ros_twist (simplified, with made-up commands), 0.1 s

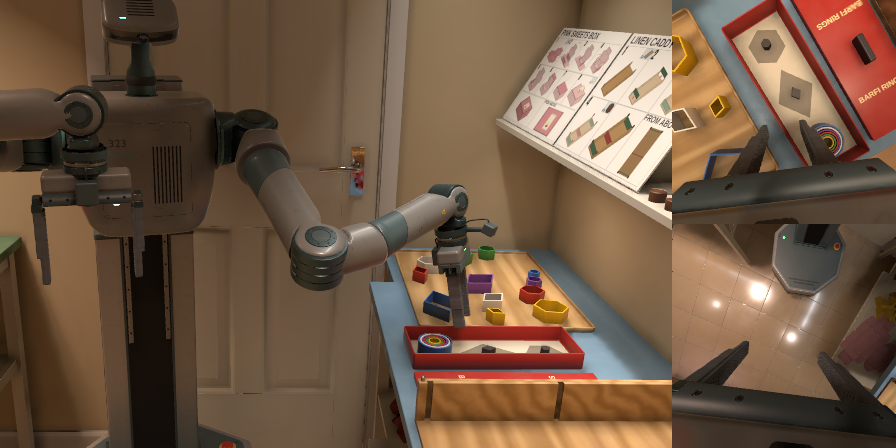R 510 -115 274, 0 0 -100, 0 100 0, 128. L 406 631 63, 14 15 -98, 79 -61 2, 57. Base. Camera 1619 -95 694, -90 32 -30, 32 95 4

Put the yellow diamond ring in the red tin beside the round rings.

right_twist: {linear: {x: 0.000, y: 0.000, z: 0.000}, angular: {x: 0.00, y: 0.00, z: 0.00}}
right_gripper: {position: 0.128}
left_twist: {linear: {x: -0.094, y: 0.198, z: -0.009}, angular: {x: -0.28, y: 0.20, z: 0.54}}
left_gripper: {position: 0.042}
cmd_vel: {linear: {x: 0.000, y: 0.000}, angular: {z: 0.00}}
